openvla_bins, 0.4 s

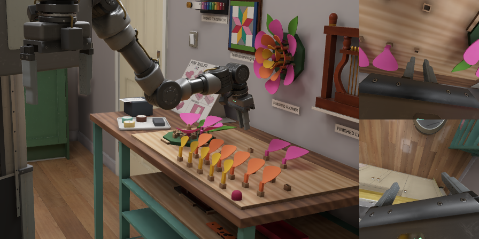R -210 -48 921, -2 97 23, 59 -17 79, 110. L 243 22 1977, 19 91 36, -45 -25 86, 22. Base. Camera 1432, 2 -97 -23

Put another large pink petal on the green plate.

128 128 128 128 128 128 255 164 164 81 122 124 137 50 128 128 128
